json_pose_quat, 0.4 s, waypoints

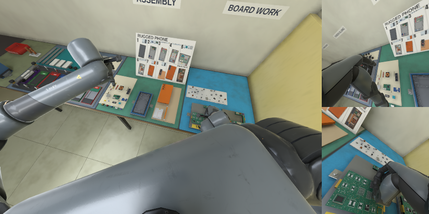R 278 -400 24, 0 -1 -100, 70 -71 1, 0, tips 17 39 107, 24 50 108, 6 44 73, -13 40 64. L 581 79 268, 0 0 -100, -100 0 0, 96, tips 17 13 122, 29 -106 123, 6 -107 125, -18 -107 121. Base. Camera 110 -21 677, 45 -16 -88, -34 -94 0
{"right": {"position": [0.278, -0.400, 0.024], "rotation": [0.004, 0.925, 0.381, 0.000], "gripper": 0.000, "thumb": [0.017, 0.039, 0.107], "index": [0.024, 0.050, 0.108], "middle": [0.006, 0.044, 0.073], "ring": [-0.013, 0.040, 0.064]}, "left": {"position": [0.581, 0.079, 0.268], "rotation": [0.000, 0.707, -0.707, 0.000], "gripper": 0.096, "thumb": [0.017, 0.013, 0.122], "index": [0.029, -0.106, 0.123], "middle": [0.006, -0.107, 0.125], "ring": [-0.018, -0.107, 0.121]}, "base": [0.000, 0.000, 0.000]}

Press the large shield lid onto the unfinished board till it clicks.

{"right": {"position": [0.277, -0.400, 0.013], "rotation": [0.002, 0.925, 0.381, -0.002], "thumb": [0.018, 0.043, 0.106], "index": [0.024, 0.046, 0.107], "middle": [0.006, 0.044, 0.068], "ring": [-0.013, 0.040, 0.059]}, "left": {"position": [0.582, 0.078, 0.268]}}
